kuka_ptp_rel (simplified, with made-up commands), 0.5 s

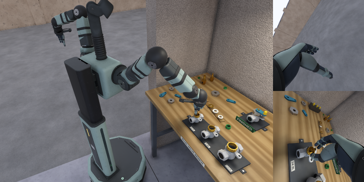R joints 7 138 111 110 -19 -31 -83, 294 -528 106, 0 -1 -100, 94 33 -1, 26, tips 13 20 104, 20 59 106, 5 58 105, -8 34 56. L joints 167 10 -115 111 -43 -23 -7, 74 629 304, 0 3 -100, -31 -95 -3, 81, tips 13 10 103, 18 -89 104, 3 -89 105, -11 -90 102. Torso joints 701. Base. Camera -441 -881 810, 52 62 -58, 73 -68 -7

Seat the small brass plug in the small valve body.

R: PTP_REL {A1 -4.37, A2 -3.94, A3 4.17, A4 -9.00, A5 -2.67, A6 -14.62, A7 -10.18}
R: GRIP(25.7)
